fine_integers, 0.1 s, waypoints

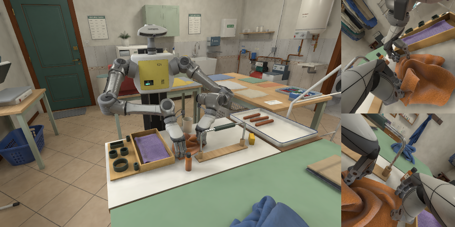R 705 50 818, 4 0 -100, 99 16 4, 39, tips 14 23 134, 25 79 136, 7 78 135, -11 79 131. L 656 179 828, 3 -3 -100, -70 71 -4, 3, tips 16 -36 134, 25 -53 136, 9 -56 136, -11 -51 132. Base. Camera 1399 -105 1344, -90 15 -41, 18 98 -3
70482,4991,81821,20183,23734,407,3932,1408,2310,13388,2488,7880,13577,682,7845,13498,-1149,7897,13129,65637,17945,82792,-11835,28939,-580,286,1611,-3575,13420,2521,-5340,13551,898,-5622,13623,-1106,-5140,13175,0,0,0

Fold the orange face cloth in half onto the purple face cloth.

70488,4972,81443,20185,23735,393,3727,1471,2450,13397,2487,7522,13476,680,7642,13499,-1149,7647,13129,65726,17902,82834,-11950,28892,-565,0,2211,-7772,11317,1842,-3051,12372,560,-4181,12887,-1106,-5176,13133,7,16,5
